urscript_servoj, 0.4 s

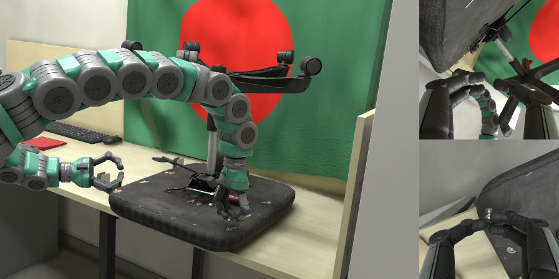R joints 11 20 14 10 -16 26 -92, 657 -588 92, -2 -3 -100, 50 86 -3, 2, tips 0 -11 129, 12 9 130, -12 6 130. L joints -9 17 -29 29 5 -30 -101, 681 -235 152, 58 -82 1, 58 42 70, 11, tips 0 15 130, 12 -13 131, -12 -14 131. Camera -406 -931 591, 90 36 -25, 39 -92 7
servoj([0.1984, 0.3406, 0.2443, 0.1794, -0.2877, 0.4509, -1.6062]) # right
rq_move(252) # right
set_thumb([0.000, -0.011, 0.129]) # right
set_index([0.012, 0.009, 0.130]) # right
set_middle([-0.012, 0.006, 0.130]) # right
servoj([-0.1640, 0.2920, -0.5059, 0.5135, 0.0841, -0.5301, -1.7670]) # left
rq_move(233) # left
set_thumb([0.000, 0.015, 0.130]) # left
set_index([0.012, -0.013, 0.131]) # left
set_middle([-0.012, -0.014, 0.131]) # left

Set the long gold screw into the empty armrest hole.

servoj([0.1678, 0.3467, 0.2651, 0.1665, -0.2972, 0.4622, -1.3358]) # right
rq_move(255) # right
set_thumb([0.000, -0.009, 0.128]) # right
set_index([0.012, 0.007, 0.129]) # right
set_index([0.012, -0.014, 0.131]) # left
